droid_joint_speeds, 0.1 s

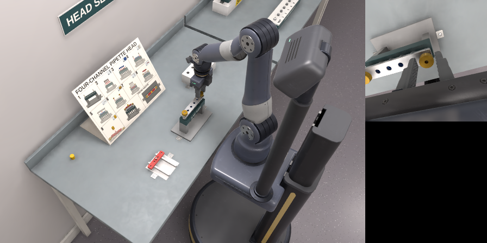R joints 18 19 110 0 51 164, 375 -103 152, 0 0 -100, -2 -100 0, 34. Torso joints 549. Base. Camera -111 793 1262, 33 -51 -79, -84 -55 1

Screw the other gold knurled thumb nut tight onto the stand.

[0.00, 0.00, 0.01, 0.00, -0.01, -0.61, 0.69, 0.000, 0.000, 0.000, 0.00]
